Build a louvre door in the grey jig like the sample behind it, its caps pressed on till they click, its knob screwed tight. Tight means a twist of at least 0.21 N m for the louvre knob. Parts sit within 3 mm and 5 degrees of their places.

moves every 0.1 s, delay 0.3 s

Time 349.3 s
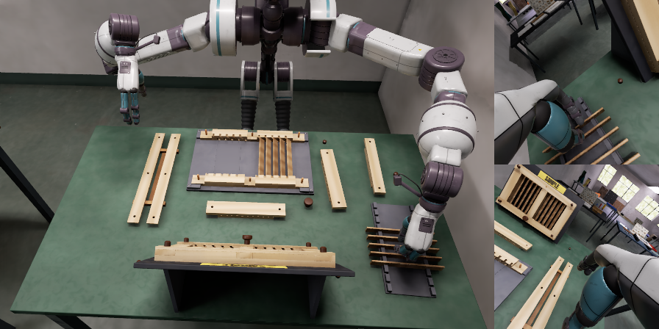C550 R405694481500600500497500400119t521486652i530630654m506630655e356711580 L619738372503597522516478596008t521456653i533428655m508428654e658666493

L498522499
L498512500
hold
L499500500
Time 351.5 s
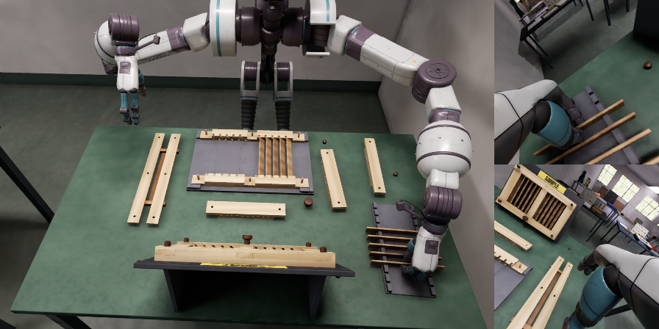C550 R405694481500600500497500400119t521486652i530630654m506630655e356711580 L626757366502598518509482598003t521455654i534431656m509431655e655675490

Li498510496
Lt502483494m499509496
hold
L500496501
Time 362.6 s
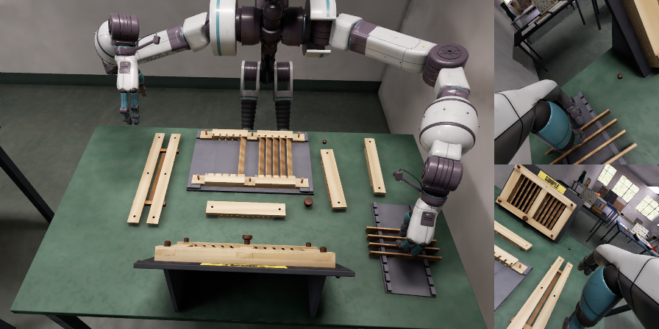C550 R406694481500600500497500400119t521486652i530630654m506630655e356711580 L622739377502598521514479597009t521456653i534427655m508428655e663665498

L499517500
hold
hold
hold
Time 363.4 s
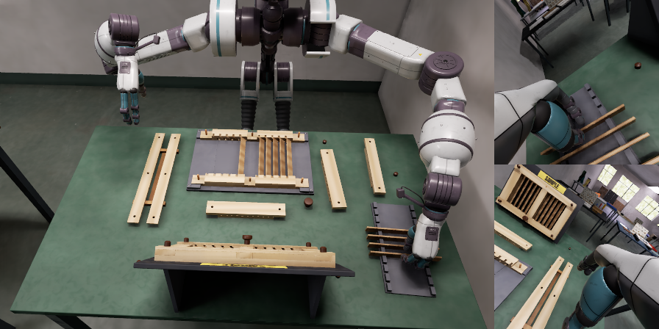C550 R405694481500600500497500400119t521486652i530630654m506630655e356711580 L626752374502598519509481598009t521456653i534427655m508428655e662672496

L499513501
L499509501
hold
hold
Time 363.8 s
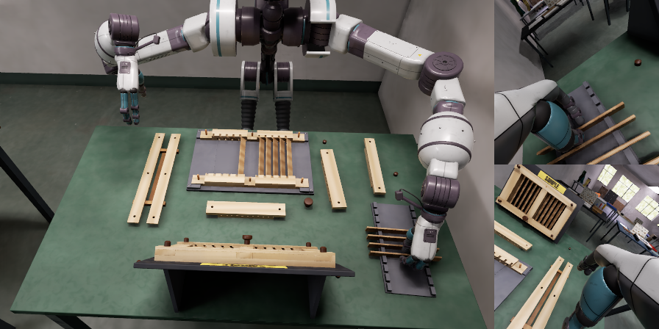C550 R405694481500600500497500400119t521486652i530630654m506630655e356711580 L626755374502598519509481598009t521456653i534427655m508428655e662672496

hold
Lt500497500i500504500m501504500
Lt500495500i500506500m501506500
hold
Lt500499500i500502500m500502499
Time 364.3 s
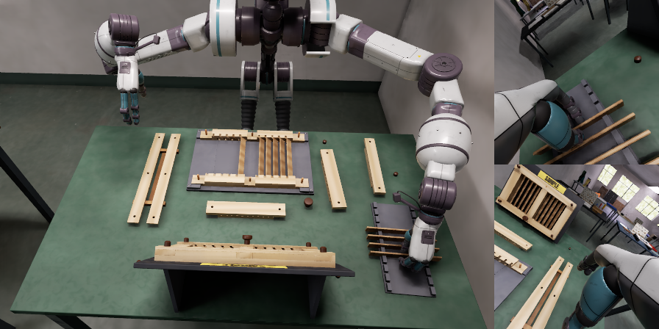C550 R405694481500600500497500400119t521486652i530630654m506630655e356711580 L626757374503598518508481598009t521456653i534427655m508428655e661673496

Lt501493497i499503498m499504497
Lt501486495i498506497m499507496
Lt502482493i498508496m499509495
Li498508497
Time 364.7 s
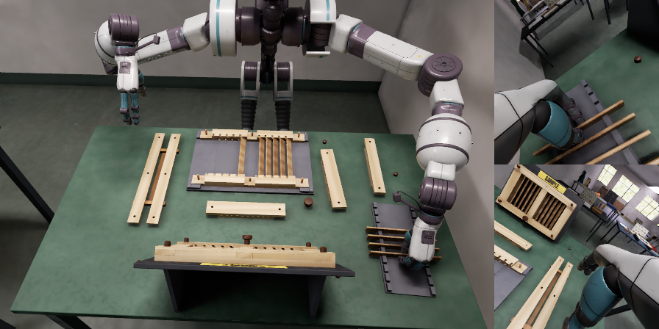C550 R405694481500600500497500400119t521486652i530630654m506630655e356711580 L626757374503598518508481598004t521455654i534431655m510431655e661673496

Lt502484495
hold
hold
L500492500
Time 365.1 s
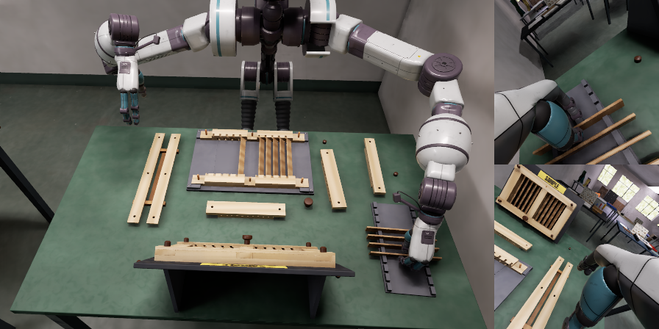C550 R405694481500600500497500400119t521486652i530630654m506630655e356711580 L626757374503598518509481598000t521452652i534432654m510431655e661673496

L500483500
L500475500501501500500
L499471502
L492464506502504499500e501483502
L482460512503507499500e501480503
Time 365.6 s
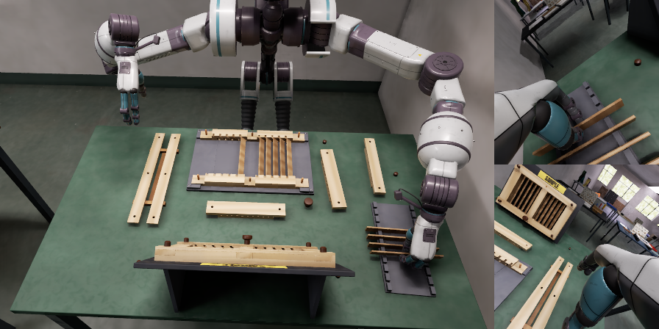C550 R405694481500600500497500400119t521486652i530630654m506630655e356711580 L626753374503598519509481598000t522452653i534431654m510431655e662672496

L466469523504510499500e502483504
L453484533505511499500e503491504
L446497538506512499500e501493502
L445499538506514499500e498494498
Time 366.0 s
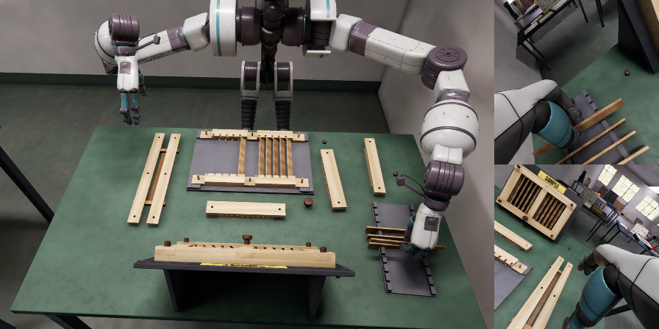C550 R406694481500600500497500400119t521486652i530630654m506630655e356711580 L621739377505598521515479596000t522452653i534431655m510431655e663666497

L444498538506515499500e494494495
L443500540507516498500e491496492
L443499539507516498500e487493489
L444499539507517497500e484493486
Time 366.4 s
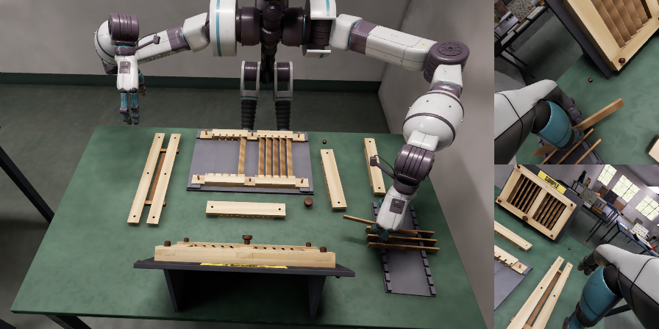C550 R405693481500600500497500400119t521486652i530630654m506630655e356711580 L600736392511596526532472591000t522452653i534431655m510431655e663662498

L443499539507517496500e481494484
L443499540507518496500e478494482
L443500540507518496500e473493479
L443499540506519496500e470493478
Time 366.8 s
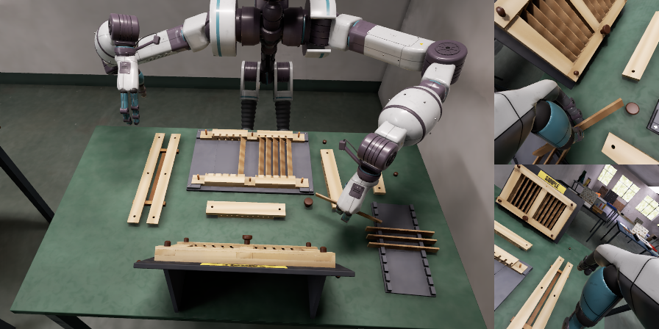C550 R405694481500600500497500400119t521486652i530630654m506630655e356711580 L578736408522593530550463579000t522452653i534431654m510431655e659660494

L442500540506519495500e466491477
L443500540505518494500e462492476
L443499540505518494500e459493476
L443499541505518494500e455494476
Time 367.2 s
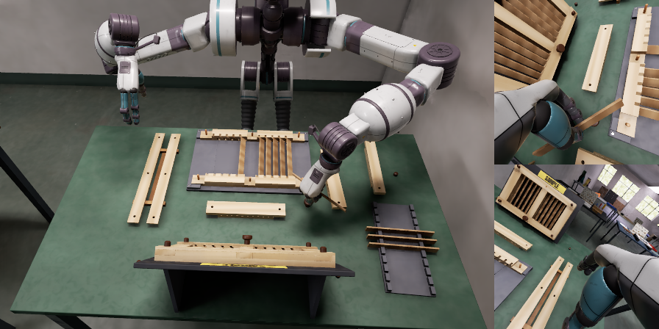C550 R406694481500600500497500400119t521486652i530630654m506630655e356711580 L556735424535589530565454560000t522452653i534431654m510431655e649657487

L444499541504518494500e451492477
L444499541503517494500e446491478
L444499542503517494500e444493480
L444499542503516494500e441494482
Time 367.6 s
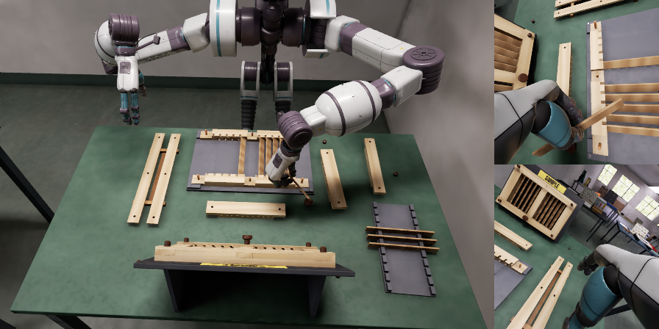C550 R405694481500600500496500400119t521486652i530630654m506630655e356711580 L534735439550583525573444539000t522452653i534431654m510431654e633654477

L445500541502515494500e439494485
L445498541502514495500e436495488
L445499542502513495500e435497491
L446500541501513496500e435496495
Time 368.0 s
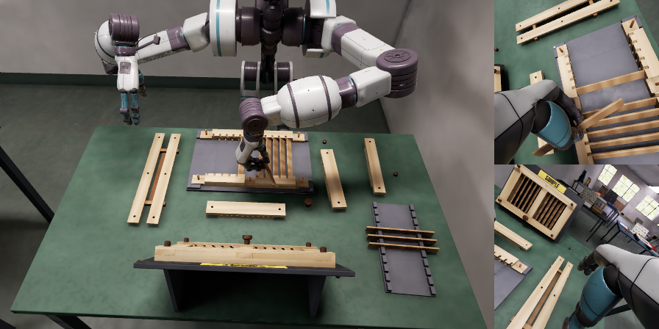C550 R405694481500600501497501400119t521486652i530630654m506630655e356711580 L514735453561578516575437521000t522452653i534431654m510431654e610651468

L448503540500511496500
L454508537500510496500
L469518527500507497500
L486526516500505499500
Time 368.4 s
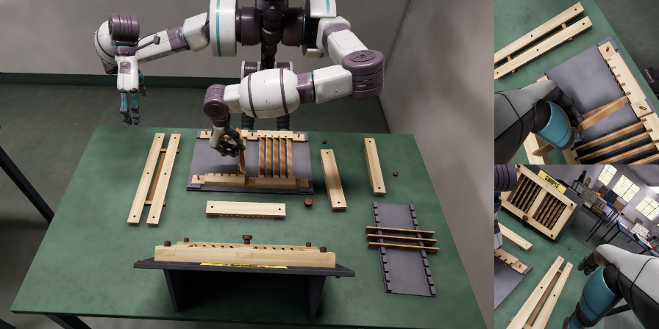C550 R405694481500600500496500400119t521486652i530630654m506630655e356711580 L490734471569573503572431504000t522452653i534431654m510432654e584649464

L500529506e493514498
L505526501e500511498
L504515500
hold
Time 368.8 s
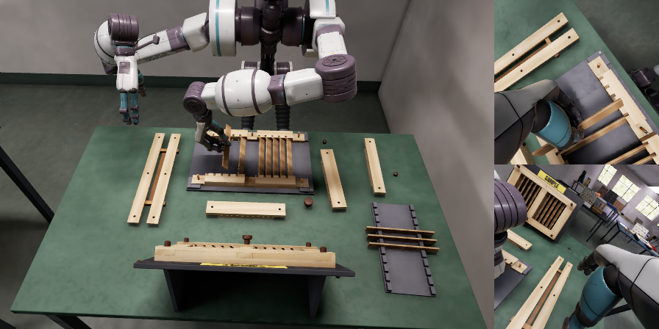C550 R405694481500600500497500400119t521486652i530630654m506630655e356711580 L478742480572569497569428498000t522452653i533431654m510432654e566652463

hold
L500500500
hold
L501502499
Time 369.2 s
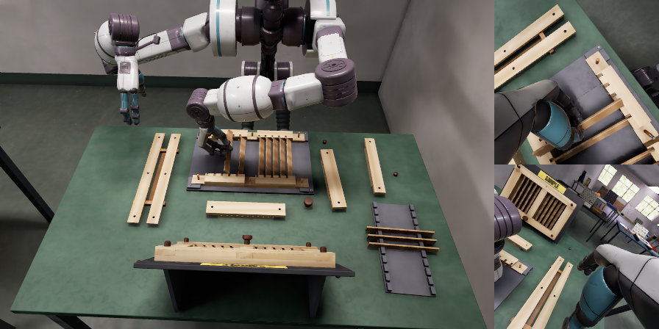C550 R405694481500600500497500400119t521486652i530630654m506630655e356711580 L480747480571570497570428498000t522452653i533431654m510432654e566655463

L500504500499502501500
L501505500
L501505501499501501500
L501505500
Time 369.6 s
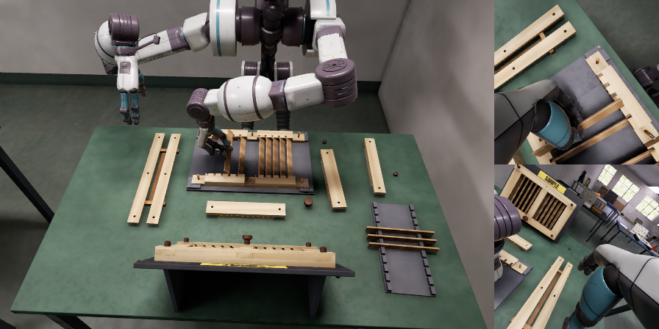C550 R405694481500600500497500400119t521486652i530630654m506630655e356711580 L480747480571570496570429498000t522452653i533431654m510432654e566655463

L500504500499500500500
L500503500498500500500
L501503501498501500500
L502502503
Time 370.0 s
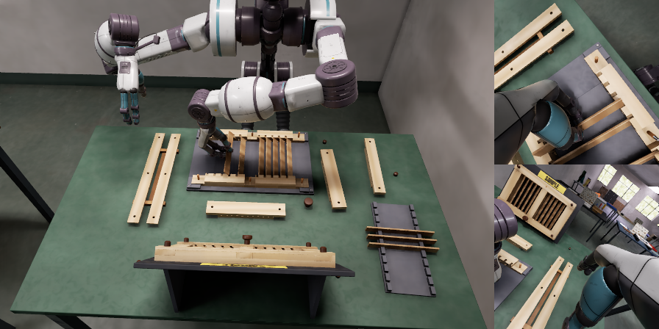C550 R405694481500600500497500400119t521486652i530630654m506630655e356711580 L480749480570571494571430497000t522452653i533431654m510432654e566656462

L502501504500501500500
L502501503
L501502501502500500500
L501502500503500500500
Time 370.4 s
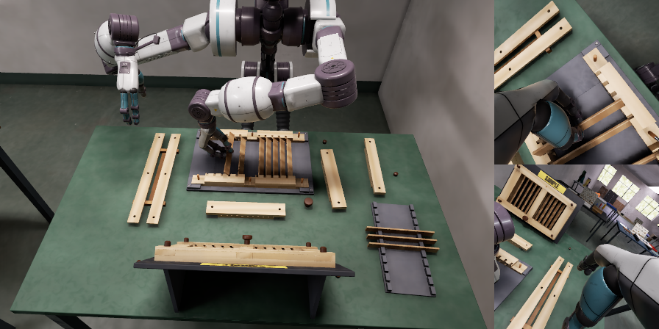C550 R405694481500600500497500400119t521486652i530630654m506630655e356711580 L480750481570571492571429498000t522452653i533431654m510431654e566656462

L500502499503500500500
L500502499
L501503499501500500500
L503503499501499500500
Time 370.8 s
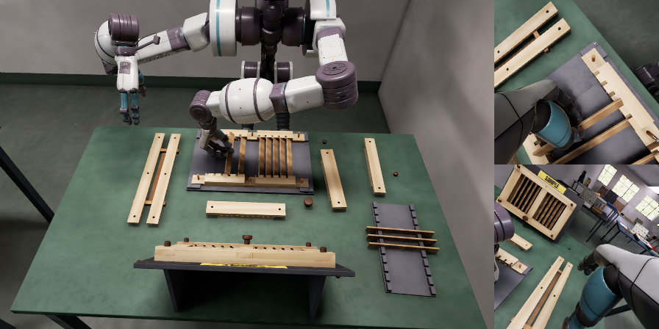C550 R405694481500600500497500400119t521486652i530630654m506630655e356711580 L481751481570571494571430496000t521452653i533431654m510432654e567657462

L505504498501498500500
L504504499
hold
hold
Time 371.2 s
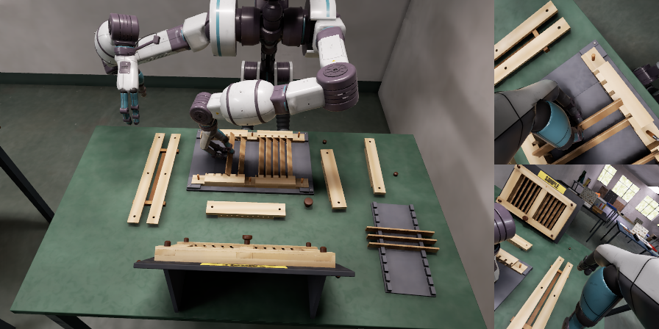C550 R405694481500600500497500400119t521486652i530630654m506630655e356711580 L482752481570571496571430495000t522452653i533431654m510432654e567659462

L500500500
hold
Lt501489496i499506498m499507497
Lt500496499i500502499m500502499
Lt500501500i500499500m500499500
hold
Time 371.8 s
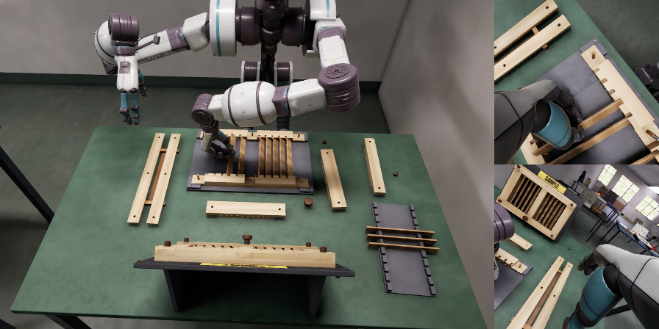C550 R405694481500600500497500400119t521486652i530630654m506630655e356711580 L482753481570571497571430496000t521452653i533431654m510432654e569659462

Lt500501500i500499500m500499500
Li500499500
Lt500501500i500498500m500498500
Lt500502500
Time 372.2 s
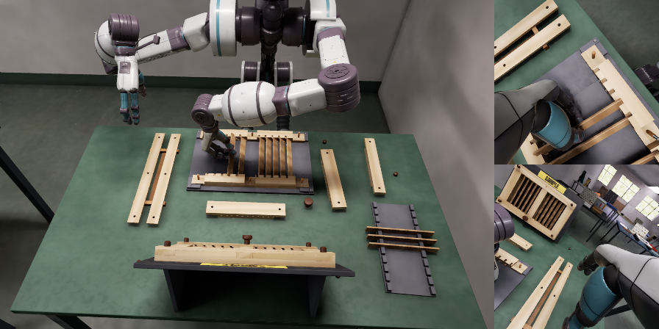C550 R405694481500600500497500400119t521486652i530630654m506630655e356711580 L482753481570571497571430496004t521454653i534430655m510430655e569659462

Lt500501500
Lm500499500
L499498500
L493492501t500501500
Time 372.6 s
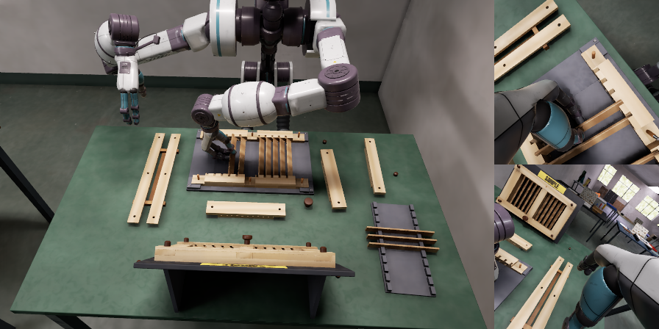C550 R405694481500600500497500400119t521486652i530630654m506630655e356711580 L482753481570571497571430496007t521455653i534428655m510428655e569659462

L486483501m499500500e488489502
L484474500500499500500e490486503
L490467497500496501500e499483503
L512470485500493503500e524484501
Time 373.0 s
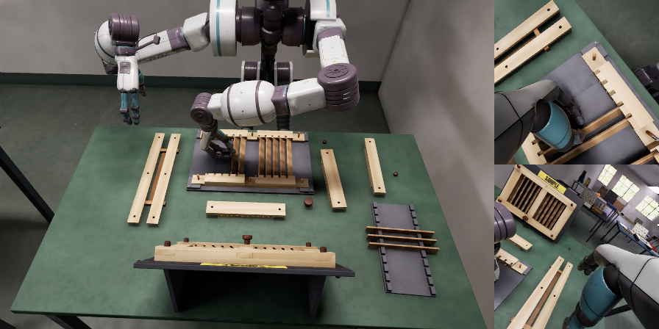C550 R406694481500600500497500400119t521486652i530630654m506630655e356711580 L481751481570571497571430496008t521456653i534428655m510427655e568659462

L537479471501491504500e550490499
L554489461500489504500e567494500
L558495458500487505500e571499503
L559501460500485505500e573503507
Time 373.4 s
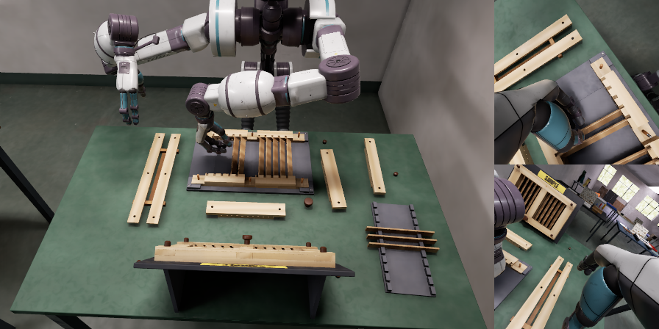C550 R405694481500600500497500400119t521486652i530630654m506630655e356711580 L480740478569573501573431501009t521457653i534428655m509427655e568653463

L557498459499484506500e570504511
L558499460498484505500e568503515
L558499459498483506500e564505518
L559500459497482506500e561505521
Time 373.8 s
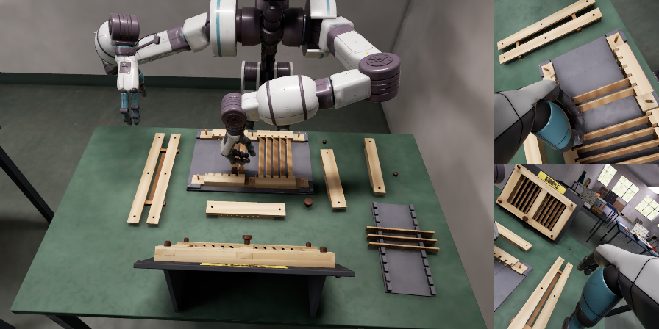C550 R406694481500600500497500400119t521486652i530630654m506630655e356711580 L504738462562578513576437515009t521457653i534428655m509427655e597652464

L559500460497482506500e560507524
L559498460496482506500e555505526
L559499460496481506500e551507527
L559499460495481505500e547506528
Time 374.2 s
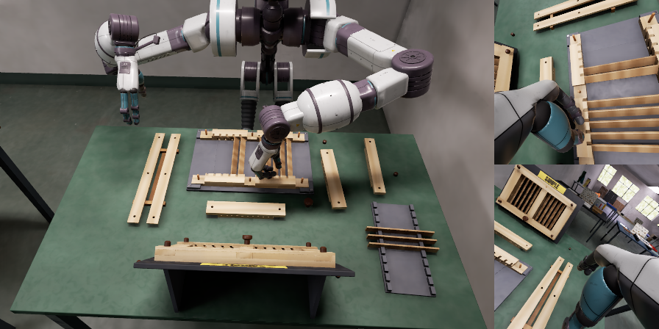C550 R406694481500600500497500400119t521486652i530630654m506630655e356712580 L527738447550583524575444535009t521457653i534428655m509427655e624654472

L559499461494481505500e543508528
L558499462494481505500e538507527
L558499461494481505500e534507526
L559499461494481504500e529507524
